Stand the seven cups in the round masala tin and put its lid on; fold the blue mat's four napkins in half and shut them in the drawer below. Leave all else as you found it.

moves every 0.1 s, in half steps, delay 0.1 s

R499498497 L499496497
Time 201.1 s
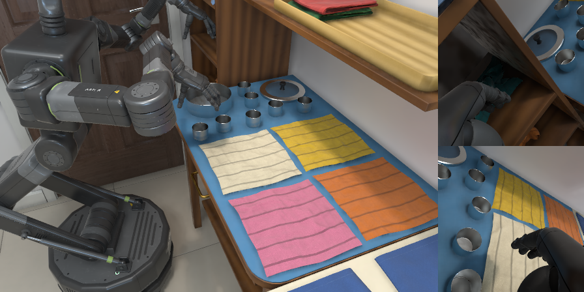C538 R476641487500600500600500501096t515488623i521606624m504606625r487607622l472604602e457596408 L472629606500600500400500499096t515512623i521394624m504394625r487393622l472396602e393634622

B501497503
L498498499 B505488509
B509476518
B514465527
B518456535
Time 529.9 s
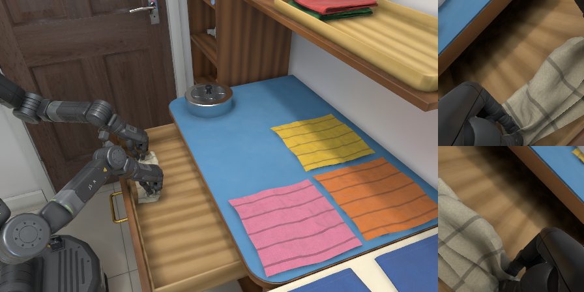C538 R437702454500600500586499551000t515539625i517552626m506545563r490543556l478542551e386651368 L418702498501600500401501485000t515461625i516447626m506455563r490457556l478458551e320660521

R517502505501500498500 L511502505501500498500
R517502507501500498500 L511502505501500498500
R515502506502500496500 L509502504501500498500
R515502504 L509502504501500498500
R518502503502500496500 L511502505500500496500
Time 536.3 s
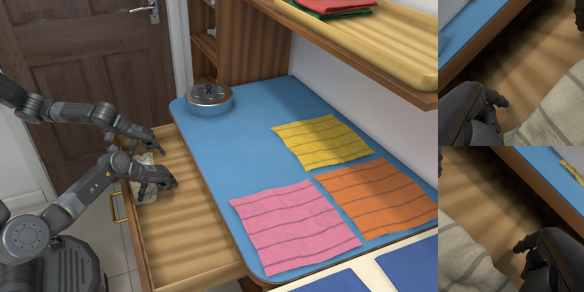C538 R443702454509599505586490551087t517471615i515602625m506544574r490540566l478540559e385651367 L426702501510599501402510485084t517526617i515398625m506456575r490460566l479461560e322660521

R505496504t498516507 L506498501499502502500t498491504i500499500
R503498503499500502500t499515506 L506498501501502503500t500484507
R505498504499500502500t500512505 L506496501501500503500t500484507
R505500504t500510503 L504498500t500485505
R506500502499500502500t501508503e508494506 L506500501t500488504
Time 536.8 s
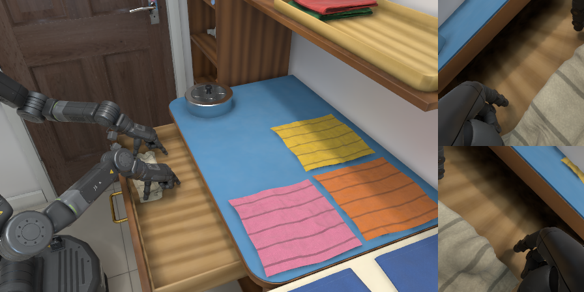C538 R445702455507600504586492551071t515487623i515603625m506544574r490540566l478540559e387650369 L428702501508600501401508485073t515514622i515397625m506456575r490460566l479461560e325659520

R506502502t501507502e509494504 L506502501500500500500t500491503
R506502502 L504502500499500502500t501492502
R504500502498500499500 L504502502
R506500502 L506502502
R505502504500500500500t501504501 L506502502t501497501
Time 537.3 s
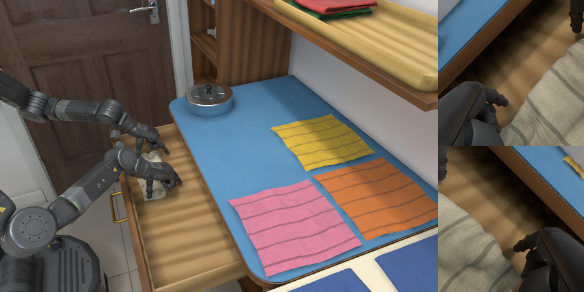C538 R446702456506600503586494551067t515492624i515603625m506544574r490540566l478540559e389649371 L429702501506600501401506485065t515507625i515397625m506456575r490460566l479461560e327658520

R505500504 L506502502500500500500t501498501
R506500502t501503501 L506502501t501498501
R506500502500500500500 L506502501t501498501
R505500504 L504502500t501498500
R505500504t500502500 L504500500500500500500t501498501
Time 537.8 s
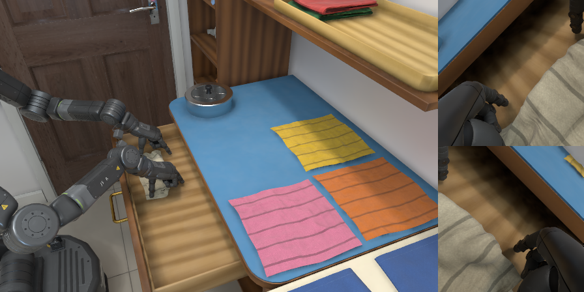C538 R448702457504600503586495551066t515492624i515603625m506544574r490540566l478540559e390649373 L431702502505600501401505485067t515508624i515397625m506456575r490460566l479461560e329657520

R505500504 L504500500
R506500502t500501500 L506500501t500498501
R506500502500500500500 L506500502t500499500
R506498502 L504500502
R504498502 L504500500
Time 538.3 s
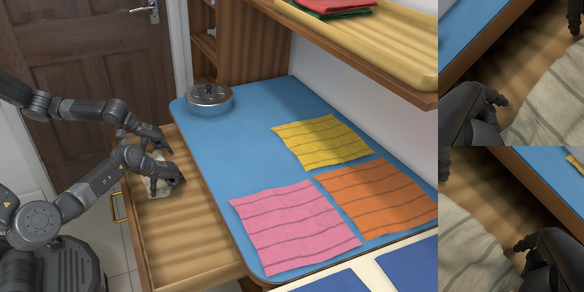C538 R449702458504600502586496551067t515491624i515603625m506544574r490540566l478540559e390648374 L433702502505600501401505485068t516509624i515397625m506456575r490460566l479461560e330657519

R503498503 L504500500500500500500
R503498503t500501500 L504498502
R503500503500500500500 L504498502
hold
R500498500
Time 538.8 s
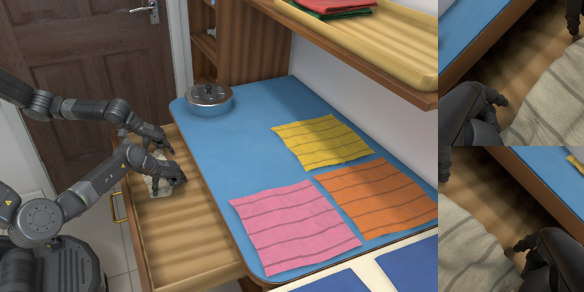C538 R450702459504600502586496551067t515491624i515603625m506544574r490540566l478540559e391648375 L434702502504600500401504485067t515509624i515397625m506456575r490460566l479461560e332656519

Rt501503500
Rt501504500
L500500500
Lt500499500
hold
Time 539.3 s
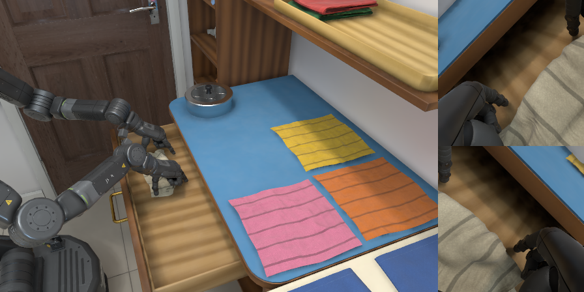C538 R450702459504600502586496551064t516495624i515603625m506544574r490540566l478540559e391648375 L434702502504600500401504485068t515509623i515397625m506456575r490460566l479461560e332656519

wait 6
Lt500498500
Lt500497500
hold
Lt500497500
Lt500497500
hold
hold
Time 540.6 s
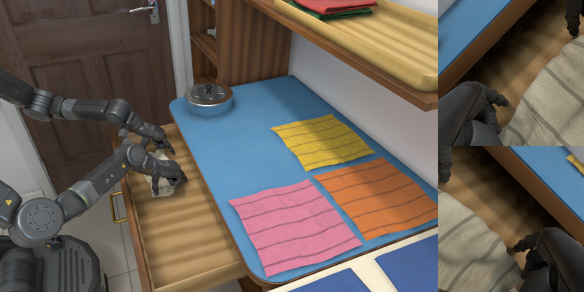C538 R450702459504600502586496551064t515495624i515603625m506544574r490540566l478540559e391648375 L434702502504600500401504485064t515506623i515397625m506456575r490460566l479461560e332656519

hold
hold
Lt501500500
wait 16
Rt499500500
hold
hold
hold
hold
R498496499502500494500t500504502i500496501 L498496499501500494500t500495503i500503501
R497494497507500488500t500509502i500492501 L496494500502500486500t500490502i500509501
R496492494512500481500t500508501 L493492501504500476500t500495501i500510501
R497490492515500476500t500504500i500495500 L492492503505500472500t500487501i500509502m500500498r500500499l500500499
R497492492516500472500t500502500i500496500 L491492505505500467500t500501499i500498499m500500499r499500500l501500500e454518502
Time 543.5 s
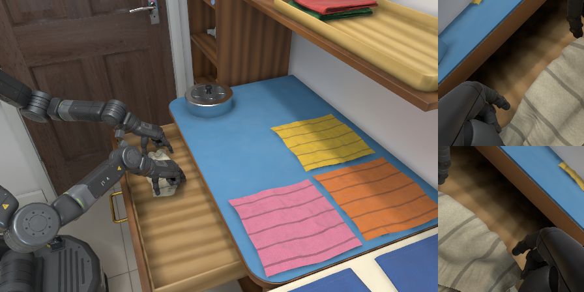C538 R450701458514599508585484550054t515501625i515595626m506544574r490540566l478540559e387651370 L434700502516599502402516486055t515502625i515407626m506456575r490460566l479461560e325659519

R496492494516500472500t500502500i500496500 L494494504505500467500t500497499i500501499r500500501l501500500e451520497
R497494492515500474500t500509501i500492501m500500499r500500499 L492494503505500467500t500499499i500499498m500500501r500500501l500500501
R499496493515500474500t500500499i500499500m499500500r500501500 L494496504504500471500t499497500i500503500
R505496498510500481500t500504500i500495500m499500500r500501500 L504498506502500479500t500486501i501512501m500500499r500500499l500500499
R512498503507500488500t500514499i501484499m500500498r500500498l501500498 L512500507503500488500t499499500i500502500m499500500l501500500
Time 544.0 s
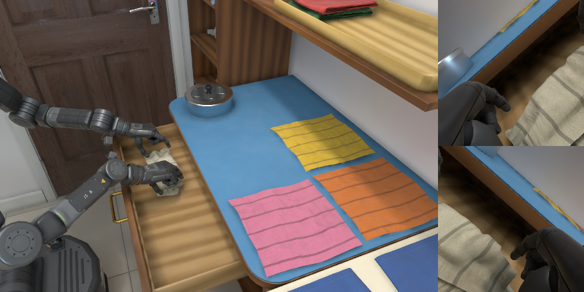C538 R451698457536591521578458546046t515505625i515589626m506544574r490540566l478540559e378657366 L434698503542591506410542487050t515497624i515408625m506456574r490460567l479461560e315664517

R520500504t500499500i500502500m501500500r500499500l501500500 L518500510
R522498505 L521498511t500507499m500500501
R521496507r500500501e515490511 L520500509t500505500
R519498506e515490511 L520500509499500497500t500504500
R519500506t499497499e512494512 L520500509
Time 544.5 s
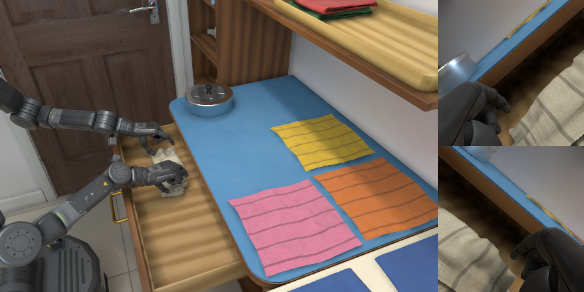C538 R456698459539589523577455545047t515505625i515590626m507544574r490540566l479539559e380656369 L439697505545589507412545487049t515497624i515410625m506456574r490460566l479461560e320662516

R519500506e512496514 L520502509
R517500505e508496512 L517502507
R514500504e505496509 L513502506
Re502500505 Lt499500500
hold
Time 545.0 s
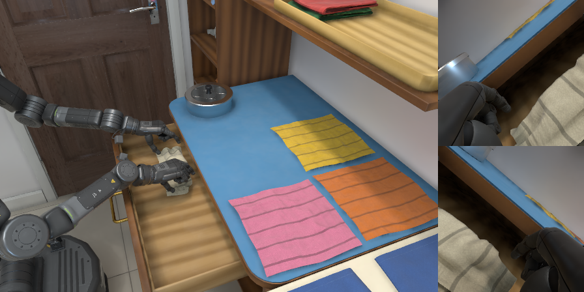C538 R461698460539589523577455545049t515503624i515590626m507544574r490540566l479540559e382655371 L444697507545589506412545487050t515498624i515410625m506456574r490460566l479461560e323661517

Rt500499501
Lt500499500
hold
R496496498 L497498501
R494490498 L494490499t501500500
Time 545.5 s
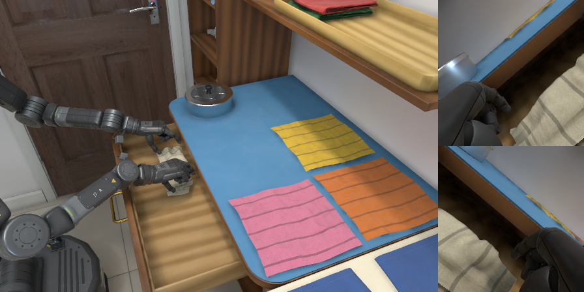C538 R461697460539589523577455545049t515503625i515590626m507544574r490540566l479540559e382655371 L443697507545589506412545487049t515497624i515410625m506456574r490460566l479461560e323661517

R488476497t501500500 L488476497
R483464495t500501500 L485464494
R475454492 L478454491
R472446490 L472448490
R468440488e506486470 L469442491e483494523
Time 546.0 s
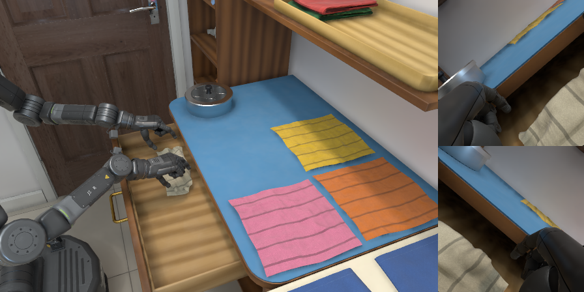C538 R456688458539589523577454545049t515503625i515590626m507544574r490540566l479540559e382654365 L439688506545589506412546487049t515497624i515410625m506456574r490460566l479461560e319661519

R467438490499500502500e512482472 L469438491500498504500e491490527
R475438492494502508500 L475438493500498511500
R485440494491504516500 L485440496497498516500
R494442499489504521500 L494442499495496522500
R500446500485504524500 L500444500495494528500
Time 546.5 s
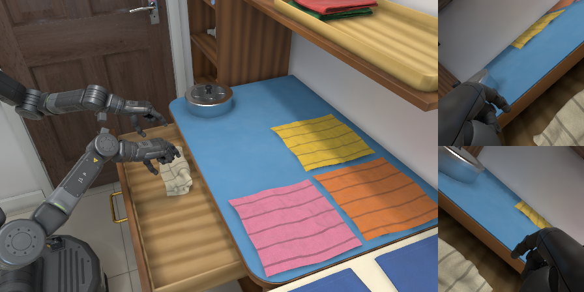C538 R450672456530594517582465546049t515503625i515590626m507544574r490540566l479540559e388647363 L433672504535594506408535484049t515497624i515410625m506456574r490460566l479461560e323657525

R504446502485504524500 L502446501495494528500
R502450501488506523500 L502450501495496526500
R499462502490504518500 L500462500496498520500
R499476502493502510500 L500474500497498512500
R500488500 L497490501499498506500
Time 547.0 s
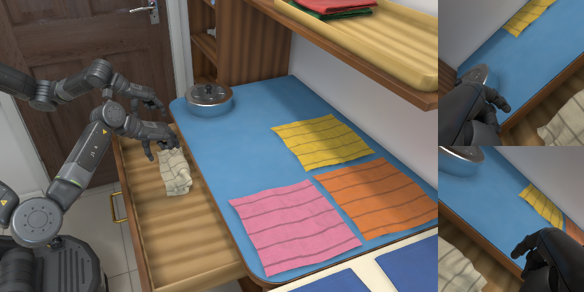C538 R450662456513599507588485545049t515503625i515590626m507544574r490540566l479540559e397640370 L433662504515599503403515480049t515497624i515410625m506456574r490460566l479461560e335650526

R498494499499500502500 L498494499
hold
hold
hold
B503496500
B509490500
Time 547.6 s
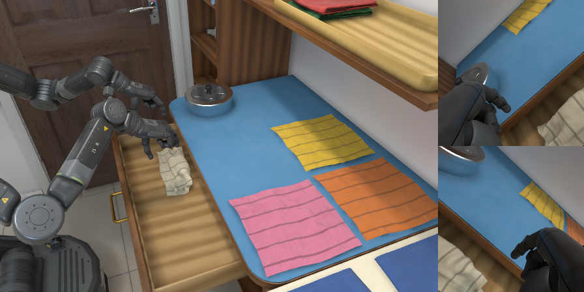C538 R450661456513599506588486545049t515503625i515590626m507544574r490540566l479540559e398640370 L433661504514599503403514479049t515497624i515410625m506456574r490460566l479461560e337649525

B515483500
B520476500
B525470499
B530465499
B534460500
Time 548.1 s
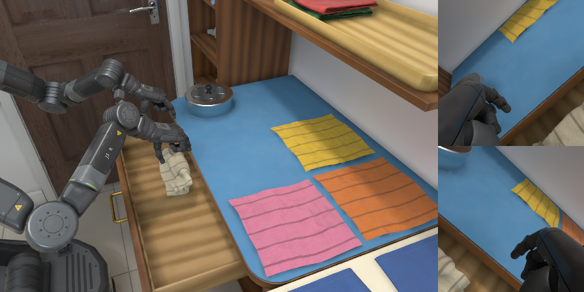C538 R464662448513599506588486545049t515503625i515590626m507544574r490540566l479540559e413640361 L447661496514599503403514479049t515497624i515410625m506456574r490460566l479461560e353649516

B538455500
B540453499
B543450499
L498498499 B544448500
B544448500
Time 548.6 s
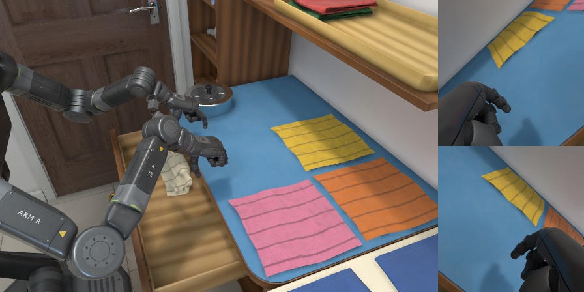C538 R493662431513599506588486545049t515503625i515590626m507544574r490540566l479540559e443640343 L476661479514599503403514480049t515497624i515410625m506456574r490460566l479461560e383649499

B544448499
B543449499
B541451500
B538455500
B535459499
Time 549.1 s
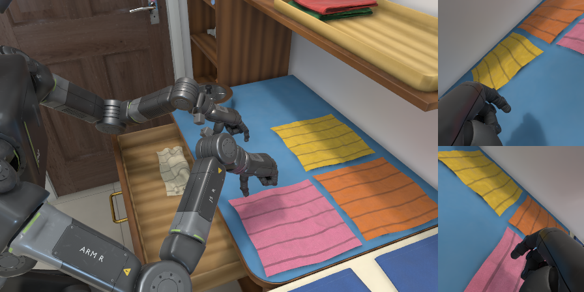C538 R525662412512599507588486545049t515503625i515590626m507544574r490540566l479540559e474640325 L508661460514599503403514480049t515497624i515410625m506456574r490460566l479461560e414649481

B531463499
B527469500
B522474500
B516481500
B511487500
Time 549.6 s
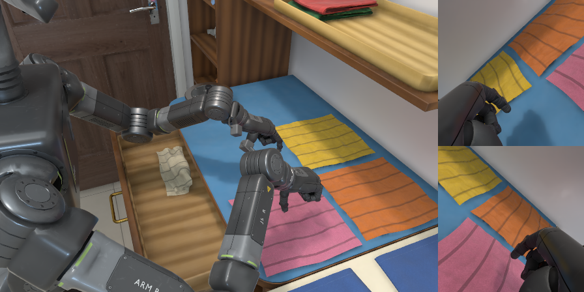C538 R546662400512599507588486545049t515503625i515590626m507544574r490540566l479540559e493640314 L529661448514599503403514480049t515497624i515410625m506456574r490460566l479461560e432649470

hold
hold
hold
hold
hold
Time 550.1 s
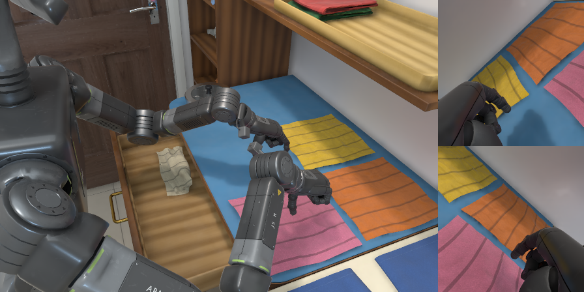C538 R547661399513599506588486545049t515503625i515590626m507544574r490540566l479540559e494640313 L530661448514599503403514480049t515497624i515410625m506456574r490460566l479461560e434649469

hold
hold
hold
hold
hold
R498496490 L498496490
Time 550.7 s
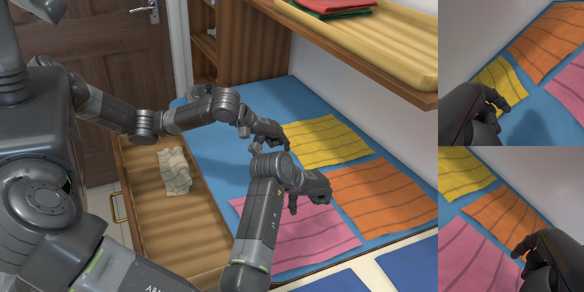C538 R548662399513599506588486545049t515503625i515590626m507544574r490540566l479540559e494640313 L531661447514599503403514480049t515497624i515410625m506456574r490460566l479461560e434649469

R495496476499500502500 L495496476499500502500
R493494456498500506500 L494494454499500506500
R491492440497500507500 L491492440499500508500
R491492431496500509500 L491490429499500508500e530494471
R490492426494500508500 L490490426498500510500e535482484
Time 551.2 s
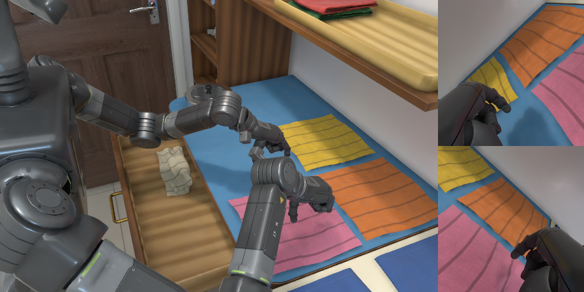C538 R546661388509600505589490545049t515503625i515590626m507544574r490540566l479540559e493638303 L529660437509600502403510480049t515497624i515410625m506456574r490460566l479461560e439649463

R491490429495500507500 L489490428498500510500e539470495
R490492437497500507500 L491494435499500508500e534476491
R492492453497500507500 L492494453498500506500e523488482
R496494470 L494496469498500504500e514496482
R497494488 L497496488499500502500
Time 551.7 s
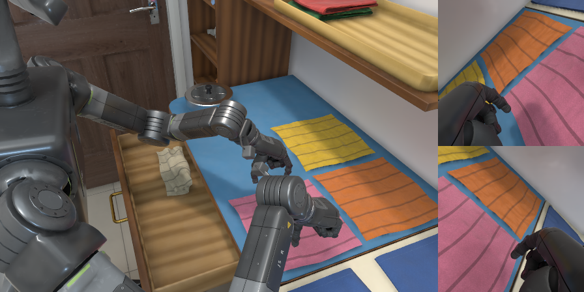C538 R544659372502600501589498545049t515503625i515590626m507544574r490540566l479540559e490634291 L527659420502600501402502480049t515497624i515410625m506456574r490460566l479461560e446645460

R496498498
hold
L497498501
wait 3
L496498500
hold
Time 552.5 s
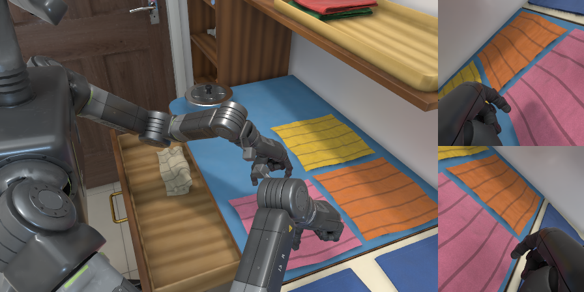C538 R544659371502600501589498545049t515503625i515590626m507544574r490540566l479540559e490634291 L527659419502600500402502480049t515497624i515410625m506456574r490460566l479461560e446645459

hold
hold
R501506503 L500508504
R503518503 L504518506
R506532507 L506532507
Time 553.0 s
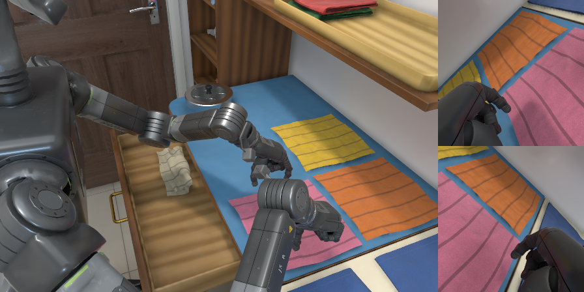C538 R544661371502600501589498545049t515503625i515590626m507544574r490540566l479540559e489635291 L527661419502600500402502480049t515497624i515410625m506456574r490460566l479461560e446645459

R509540510500498500500 L509540508
R508542512 L511542511
R507540509 L509540510
R504532506 L504532506
R502520505498500499500 L501520503
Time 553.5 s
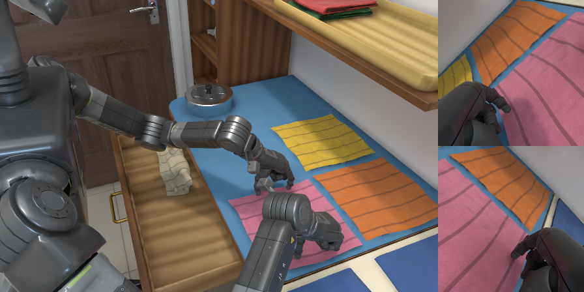C538 R547672373501600501589498546049t515503625i515590626m507544574r490540566l479540559e488639293 L530672421502600500402502480049t515497624i515410625m506456574r490460566l479461560e443648459

R499512502 L499514502
R499508502 L499510502
R497506501 L497508501
R497502501 L497504501
R498500499
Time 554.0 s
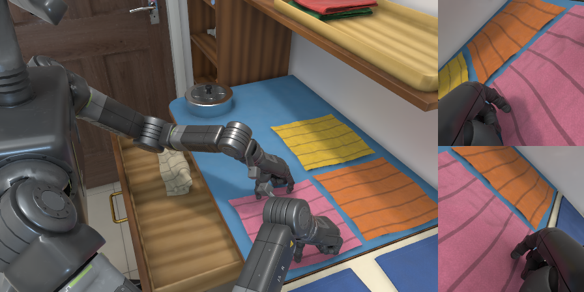C538 R547675374502600500589499546049t515503625i515590626m507544574r490540566l479540559e487640294 L530675421502600500402502480049t515497624i515410625m506456574r490460566l479461560e442649459

hold
hold
R499500502t500503500i500497500 L499502502t500493500i500506500
R501500503t500509500i500491500 L501502503t500488500i500512500
R504500502t500510500i500491500 L503502503t500487500i500513500
R506500502t501511500i500491500 L505500504t500499500i500512500
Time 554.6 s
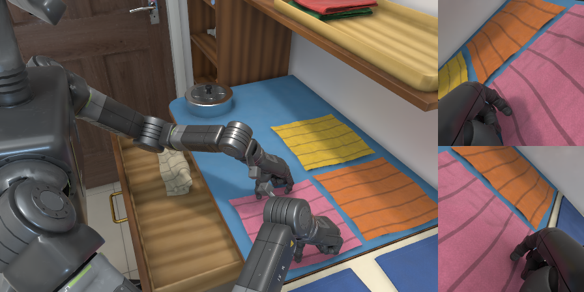C538 R547675374501600500589499546043t515506625i515583626m507544574r490540566l479540559e487640294 L530675421501600500402501480041t515494624i515420625m506456574r490460566l479461560e442649459

R507500503501500498500t500510500i500490500 L507502503i500512500
R507500503t500498500i500488500 L507502503i500512500
R507500503i500487500 L505502504i501512500
R505500504i500485500 L503502503t500497501i501508500
R503500503t500510500i501491498 L501502503500498500500t501480499i502515495m500500498r500500499l500500499
